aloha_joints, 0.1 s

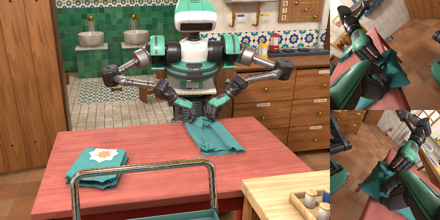R joints 73 56 -71 115 104 -59 -49, 415 -70 18, -1 11 -99, -11 99 11, 9, tips 14 35 125, 21 58 125, 4 59 125, -13 58 122, -27 61 110. L joints 72 62 -73 126 90 -50 -26, 398 64 17, 1 -10 -99, -15 98 -10, 0, tips 15 -41 123, 21 -56 124, 4 -56 124, -12 -53 122, -28 -55 110. Torso joints 175. Base. Camera 1882 -222 644, -93 3 -36, 4 100 -1
[1.258, 1.080, -1.282, 2.197, 1.568, -0.869, -0.447, 0.00, 0.015, -0.041, 0.123, 0.021, -0.056, 0.124, 0.004, -0.056, 0.124, -0.012, -0.053, 0.122, -0.028, -0.055, 0.110, 1.275, 0.985, -1.246, 2.013, 1.813, -1.036, -0.853, 0.09, 0.014, 0.035, 0.125, 0.021, 0.058, 0.125, 0.004, 0.059, 0.125, -0.013, 0.058, 0.122, -0.027, 0.061, 0.110, 0.175, 0.000, 0.000, 0.000]

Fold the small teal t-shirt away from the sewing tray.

[1.258, 1.079, -1.283, 2.196, 1.568, -0.869, -0.447, 0.03, 0.015, -0.038, 0.124, 0.021, -0.057, 0.124, 0.004, -0.056, 0.125, -0.012, -0.053, 0.122, -0.028, -0.054, 0.110, 1.273, 0.984, -1.246, 2.011, 1.813, -1.035, -0.855, 0.11, 0.013, 0.033, 0.125, 0.021, 0.058, 0.125, 0.004, 0.058, 0.126, -0.013, 0.058, 0.122, -0.027, 0.061, 0.110, 0.175, 0.000, 0.000, 0.000]
